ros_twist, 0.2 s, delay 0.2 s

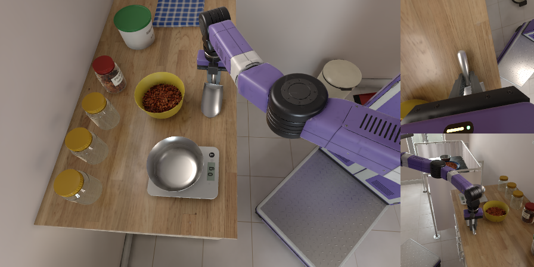R 319 -697 18, 1 0 -100, -66 75 -1, 17. Camera 691 -299 710, -25 -36 -90, -75 66 -5

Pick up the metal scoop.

twist: {linear: {x: 0.000, y: -0.001, z: 0.087}, angular: {x: 0.00, y: 0.00, z: 0.00}}
gripper: {position: 0.000}
